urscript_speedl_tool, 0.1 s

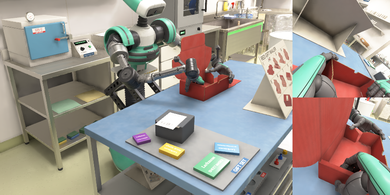R 210 536 1342, -27 92 29, 70 -2 71, 11, tips 17 36 121, 21 61 123, 5 63 123, -12 71 121, -28 66 109. L 391 498 1456, -62 19 -76, -78 -7 62, 96, tips 16 25 116, 23 -121 115, 4 -120 117, -12 -122 112, -28 -115 94. Base. Camera 1424, -1 39 92, 100 3 0

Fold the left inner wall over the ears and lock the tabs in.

speedl(in_tool([-0.003, -0.006, 0.001, 0.00, 0.00, 0.00]), a=5) # right
rq_move(255) # right
set_thumb([0.000, 0.000, 0.000]) # right
set_index([0.000, 0.000, 0.000]) # right
set_middle([0.000, 0.000, 0.000]) # right
set_ring([0.000, 0.000, 0.000]) # right
set_little([0.000, 0.000, 0.000]) # right
speedl(in_tool([0.000, 0.000, 0.000, 0.00, 0.00, 0.00]), a=5) # left
rq_move(0) # left
set_thumb([0.000, 0.000, 0.000]) # left
set_index([0.000, -0.020, -0.019]) # left
set_middle([0.000, -0.022, -0.019]) # left
set_ring([0.000, 0.000, 0.000]) # left
set_little([-0.004, -0.045, -0.045]) # left
set_base([0.000, 0.000, 0.00])
